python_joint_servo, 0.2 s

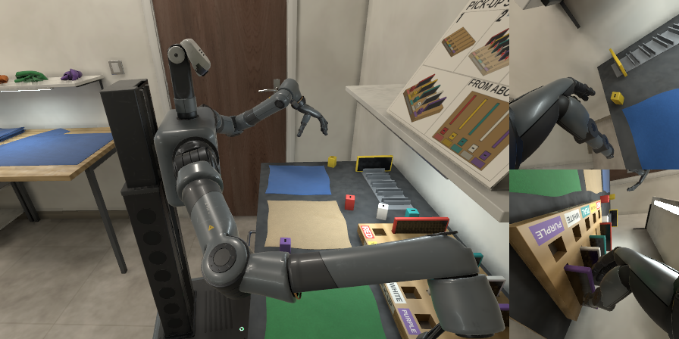R joints 13 73 10 73 113 -70 -115, 592 -578 881, 71 -11 -69, 17 99 1, 35, tips 16 21 124, 26 72 125, 6 73 125, -13 40 67. L joints 29 59 -11 128 51 -96 45, 549 258 952, 0 0 -100, -100 0 0, 96, tips 17 13 122, 29 -106 123, 6 -107 125, -18 -107 121. Torso joints 520. Base. Camera 140 -881 1379, 11 89 -45, 99 -15 -5
right.servo_j([0.220, 1.268, 0.168, 1.267, 1.964, -1.220, -2.005])
right.gripper.move(0.035)
right.move_thumb(0.016, 0.021, 0.124)
right.move_index(0.026, 0.072, 0.125)
right.move_middle(0.006, 0.073, 0.125)
right.move_ring(-0.013, 0.040, 0.067)
left.servo_j([0.511, 1.033, -0.193, 2.230, 0.892, -1.670, 0.784])
left.gripper.move(0.096)
left.move_thumb(0.017, 0.013, 0.122)
left.move_index(0.029, -0.106, 0.123)
left.move_middle(0.006, -0.107, 0.125)
left.move_ring(-0.018, -0.107, 0.121)
torso.move(0.520)
base.move(0.000, 0.000, 0.000)

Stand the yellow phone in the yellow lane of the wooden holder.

right.servo_j([0.044, 1.327, 0.301, 1.425, 2.001, -1.186, -1.910])
right.move_thumb(0.017, 0.021, 0.124)
right.move_ring(-0.013, 0.040, 0.066)
left.servo_j([0.510, 1.034, -0.192, 2.230, 0.891, -1.670, 0.784])
